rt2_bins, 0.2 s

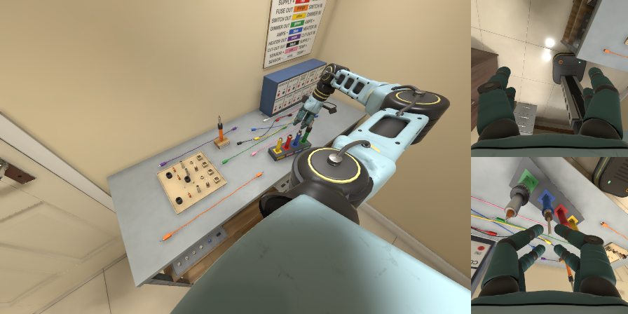R 233 -707 168, 22 13 -97, -27 96 7, 15, tips 18 -16 131, 19 15 130, -19 15 130, -19 -15 130. L 391 268 328, 0 0 -100, 0 -100 0, 112, tips 19 66 131, 19 -66 131, -19 -66 131, -19 66 131. Base. Head -52 50. Camera 100 -62 618, 40 -51 -76, -78 -62 0

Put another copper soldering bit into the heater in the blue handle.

0 132 134 144 128 128 130 215 128 126 129 128 133 130 128 133 130 128 124 130 128 128 128 128 128 128 0 128 128 128 128 128 128 128 128 128 128 128 128 128 128 128 128 128
